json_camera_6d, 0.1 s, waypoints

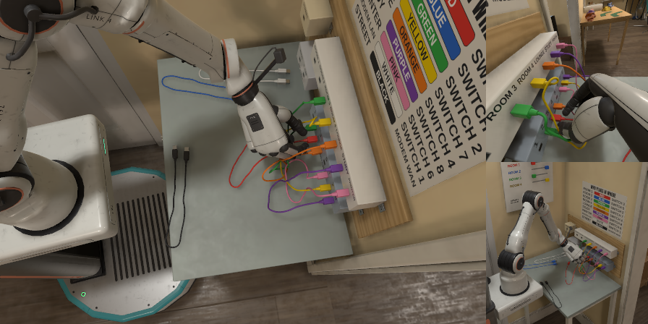R 152 -59 861, 67 12 73, 6 97 -22, 5, tips 21 47 177, 22 85 178, 8 62 105, -14 57 94, -31 55 85. Camera 920, -1 -32 -95
{"arm": {"position": [0.152, -0.059, 0.861], "rotation": [0.737, -0.191, -0.649, 0.061, 0.974, -0.217], "gripper": 0.005, "thumb": [0.021, 0.047, 0.177], "index": [0.022, 0.085, 0.178], "middle": [0.008, 0.062, 0.105], "ring": [-0.014, 0.057, 0.094], "little": [-0.031, 0.055, 0.085]}}

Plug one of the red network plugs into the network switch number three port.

{"arm": {"position": [0.152, -0.059, 0.860], "rotation": [0.733, -0.216, -0.645, 0.075, 0.968, -0.240], "gripper": 0.006, "thumb": [0.021, 0.046, 0.177], "index": [0.022, 0.086, 0.178], "middle": [0.009, 0.062, 0.105], "ring": [-0.014, 0.057, 0.094], "little": [-0.030, 0.055, 0.085]}}
